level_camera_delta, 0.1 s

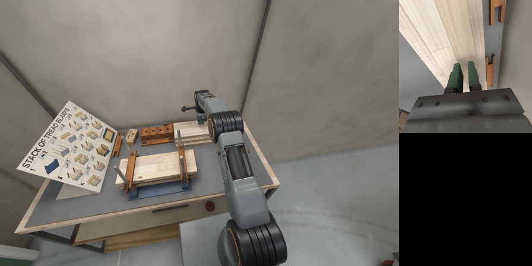R 9 605 693, -2 99 15, -12 -15 98, 14. Base. Head -12 46. Camera 727, 0 72 70, 100 0 0

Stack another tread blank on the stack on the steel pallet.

R507515508501496500500 B500500500
